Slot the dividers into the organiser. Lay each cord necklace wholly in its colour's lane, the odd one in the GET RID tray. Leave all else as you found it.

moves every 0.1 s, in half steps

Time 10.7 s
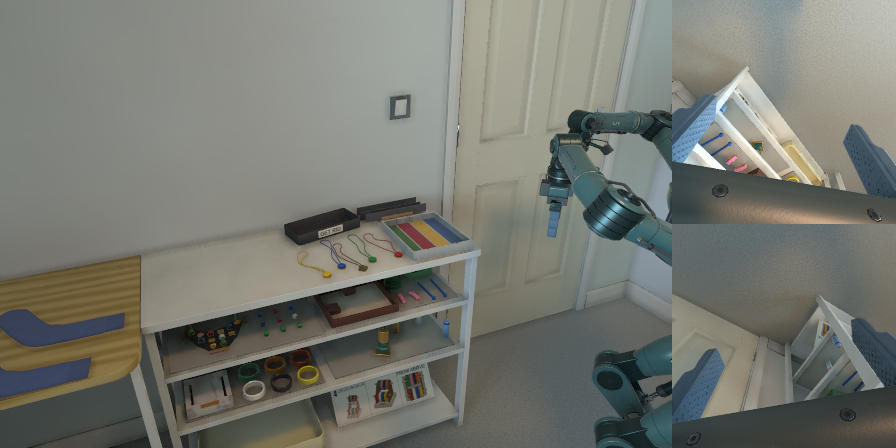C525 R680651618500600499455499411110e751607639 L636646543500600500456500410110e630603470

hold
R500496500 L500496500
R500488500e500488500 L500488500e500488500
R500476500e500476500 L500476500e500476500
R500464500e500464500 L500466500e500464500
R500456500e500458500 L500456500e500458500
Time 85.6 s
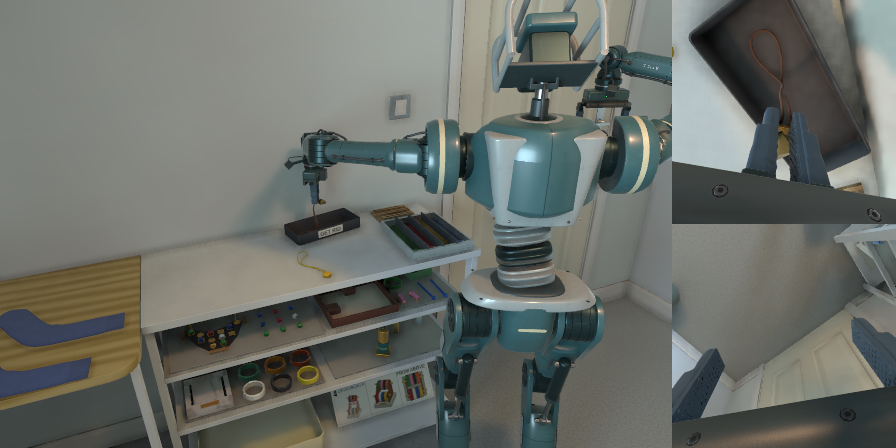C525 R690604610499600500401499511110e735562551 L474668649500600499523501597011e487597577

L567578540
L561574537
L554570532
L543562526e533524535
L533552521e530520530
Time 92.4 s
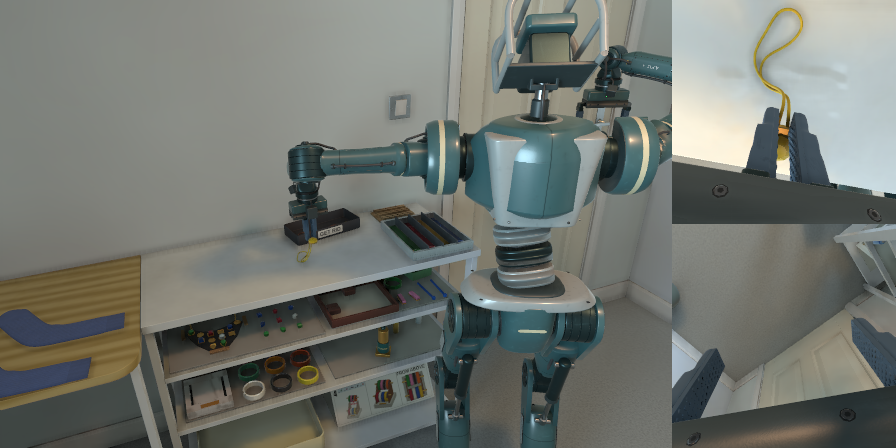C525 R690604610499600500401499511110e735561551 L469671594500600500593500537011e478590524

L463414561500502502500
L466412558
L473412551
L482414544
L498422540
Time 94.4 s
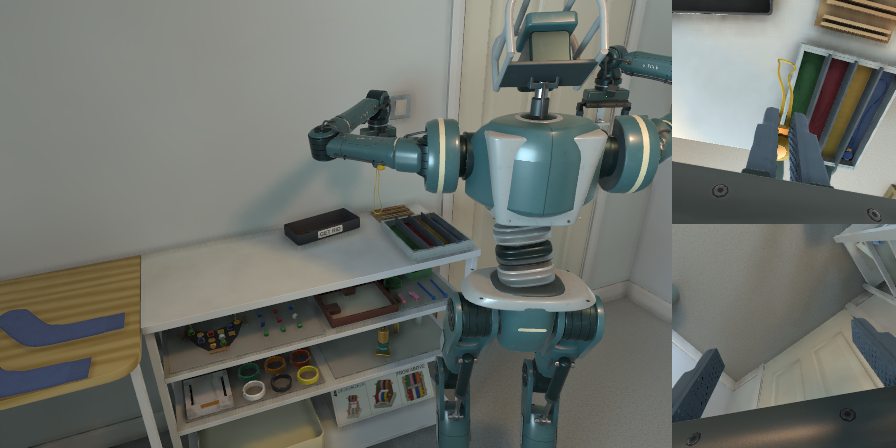C525 R690604610499600500401499511110e735561551 L529632641500600500594500534011e487593578

L603492547e554490578
L603494547
L595500542
L586508538500502500500
L572518532
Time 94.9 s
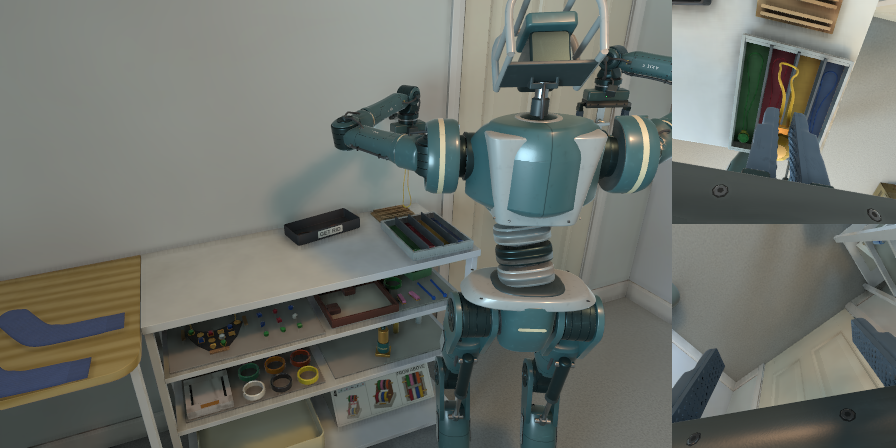C525 R690604610499600500401499511110e735561551 L554632652500600500594501533011e503591597

L561528527
L546540519
L533550511
L523562497
L515570482
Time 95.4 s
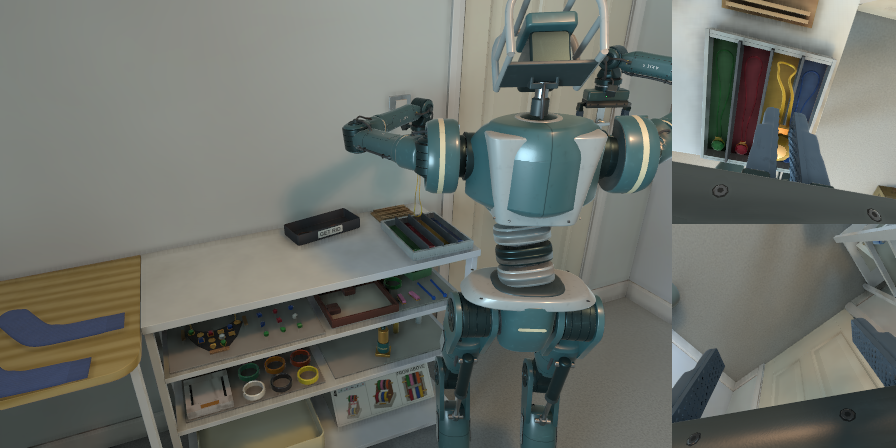C525 R690605610499600500401499511110e735561551 L564645654499600500594501533011e511596603

L513574467
L514572458500500498500
L520572444
L523572435
L527572425
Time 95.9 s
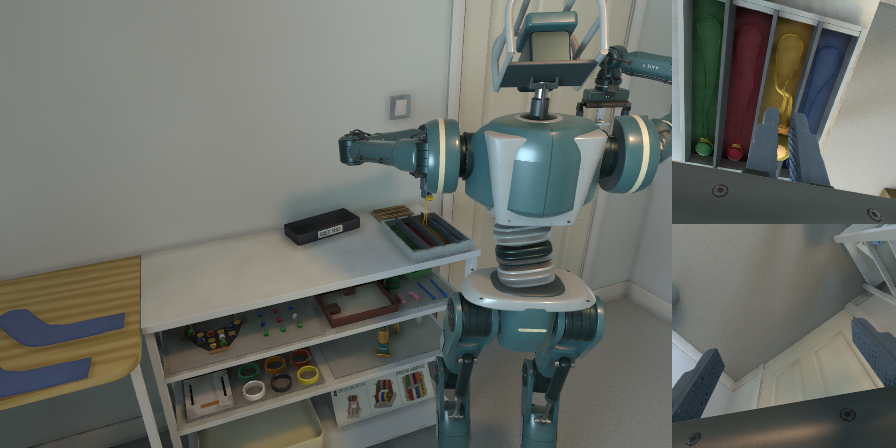C525 R690604610499600500401499511110e735561551 L569664641500600500595500533011e507604599

L527572419e490526486
L527570419e495528489
L527568423e499530492
L526566431498500500500
L522562441
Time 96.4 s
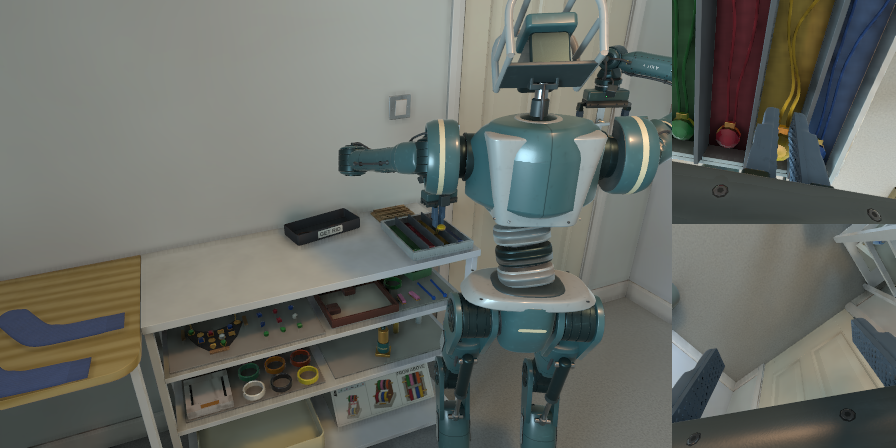C525 R690604610499600500401499511110e735561551 L575682622500600500595500533011e506612597

L517554454
L513548461
L508536475
L504528484
L503518494
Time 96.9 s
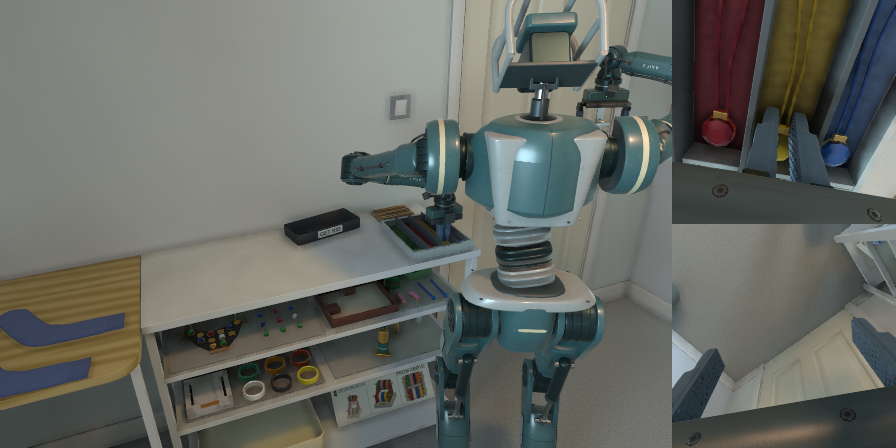C525 R690604610499600500401499511110e735561551 L578693614499600500595500533011e508618596

L500510500
L500504502
hold
hold
hold
L500500500500500500510
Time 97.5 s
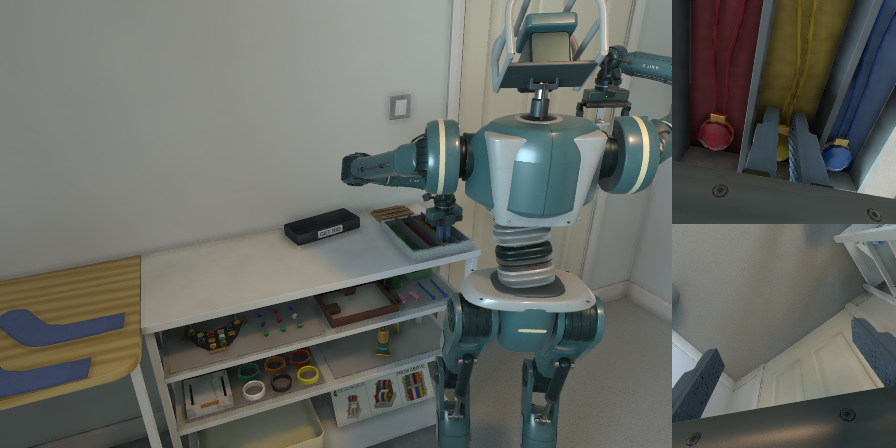C525 R690604610499600500401499511110e735561551 L578693614499600500595500533011e508619596

L500500500500500500504
hold
hold
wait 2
L500476500
L500450500
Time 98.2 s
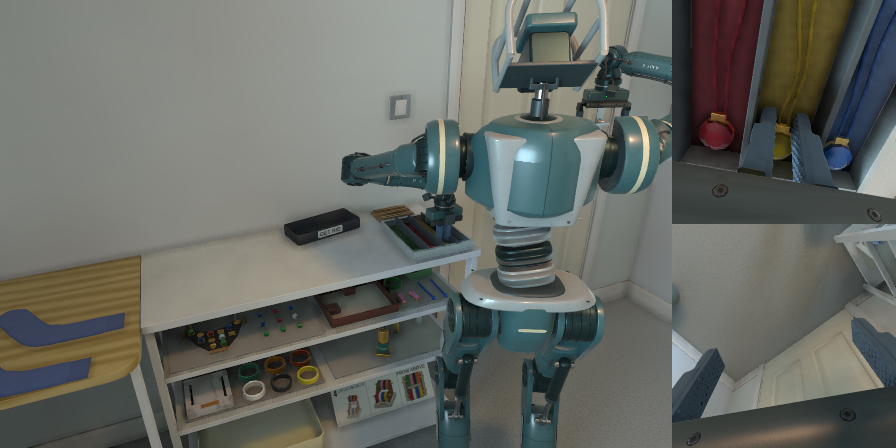C525 R690605610499600500401499511110e735561551 L578692614500600500595500533015e508619596

L497424504
L490412511e485454504
L479412531
L466422552500500500540
L456434569500500500540
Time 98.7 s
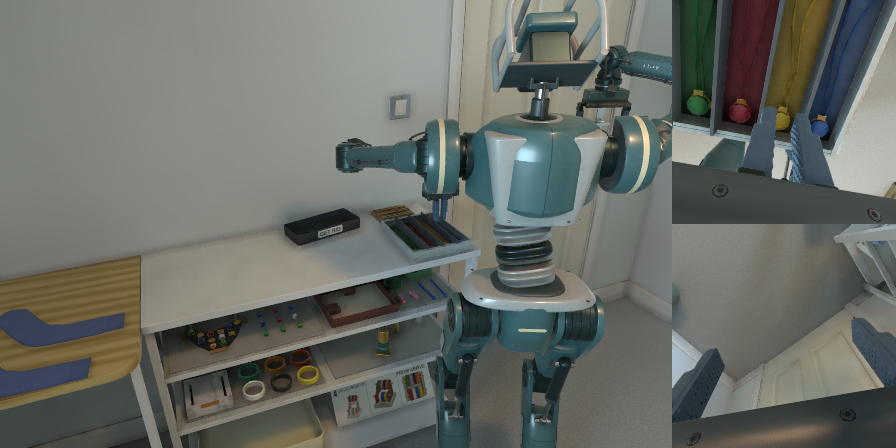C525 R690604610499600500401499511110e735561551 L574671620500600500595500533018e504608596

L453440574500500500540
L453442574500500500540
L453442574500500500540
L453440574500500500540
L453442574500500500540
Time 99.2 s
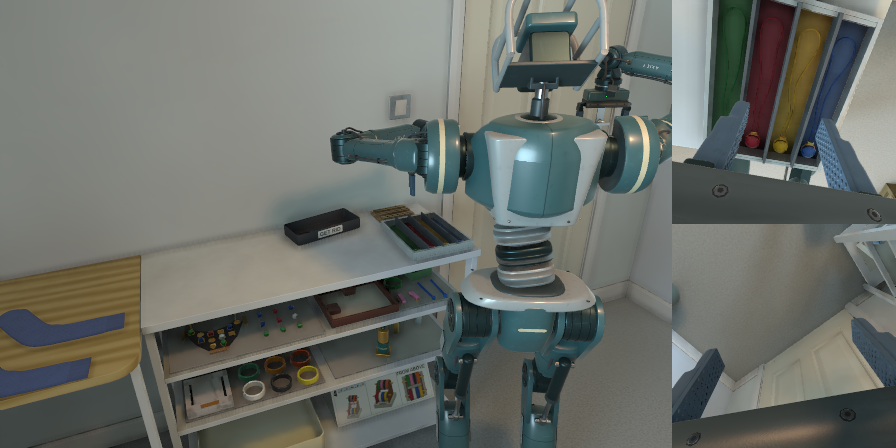C525 R690604610499600500401499511110e735561551 L563657637500600500595500533059e501601595

L454444572500500500540
L458448567502500502538
L466458554
L477472537
L487484520500500500500
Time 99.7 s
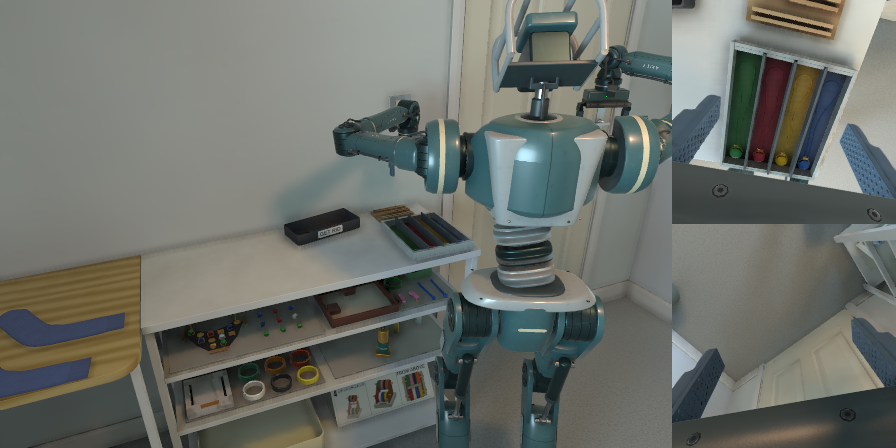C525 R690604610499600500401499511110e735561551 L552643654500600500595500533108e504596598

hold
hold
hold
hold
hold
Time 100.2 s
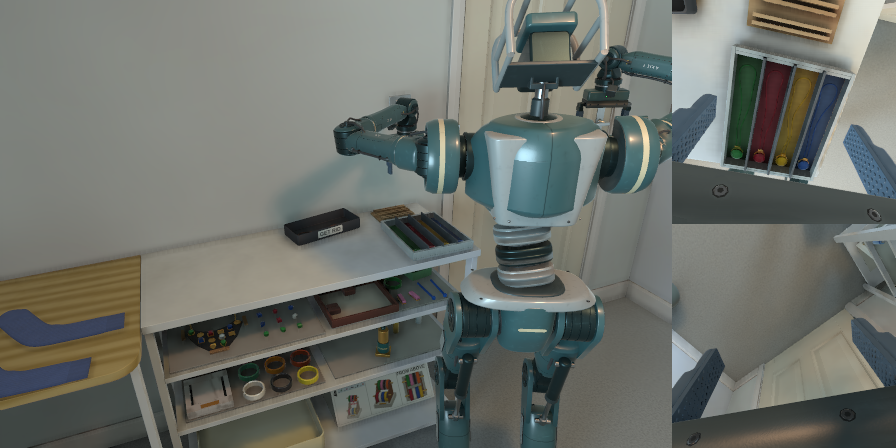C525 R690604610499600500401499511110e735561551 L552642655500600500595500533110e504596598

hold
hold
hold
hold
hold
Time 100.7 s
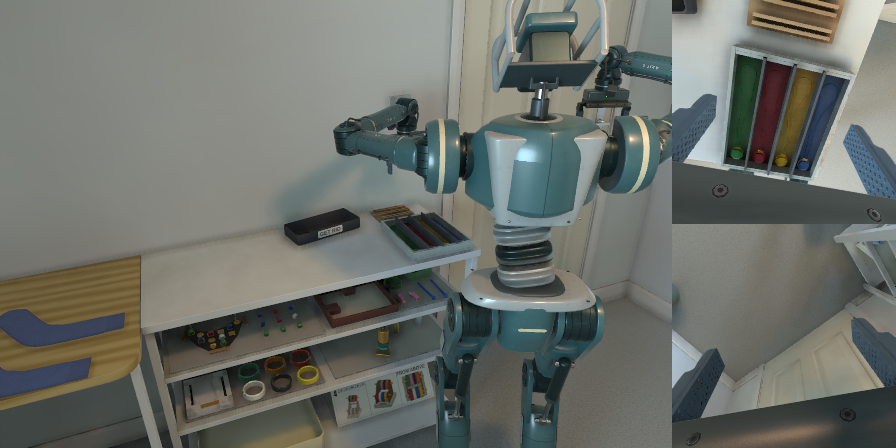C525 R690604610499600500401499511110e735561551 L552642655500600500595500533110e504596598

done
